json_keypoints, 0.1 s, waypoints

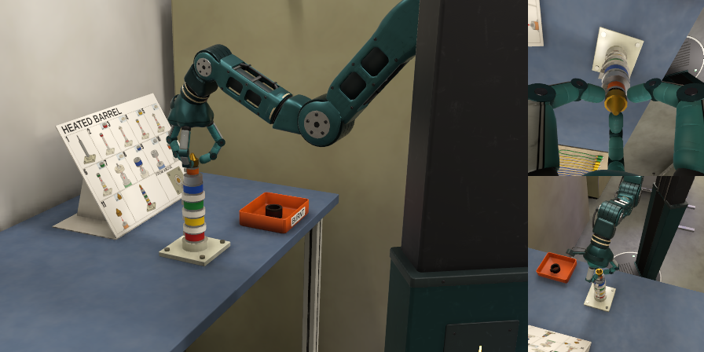R 393 424 209, 0 0 -100, -72 -69 0, 30, tips 0 -23 136, 20 12 136, -20 11 136. Base. Camera -1011 436 652, 94 -11 -32, -12 -99 0
{"arm": {"points": [392.6, 423.7, 328.7, 411.1, 441.1, 208.8, 374.9, 406.6, 208.6], "thumb": [0.0, -23.3, 136.1], "index": [20.5, 11.8, 136.3], "middle": [-19.8, 11.4, 136.2]}, "base": [0.0, 0.0, 0.000]}

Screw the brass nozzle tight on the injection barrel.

{"arm": {"points": [393.6, 423.5, 328.8, 409.8, 438.7, 208.8, 376.9, 409.0, 208.8], "thumb": [0.0, -19.3, 136.1], "index": [17.5, 10.3, 136.3], "middle": [-16.8, 9.9, 136.3]}}
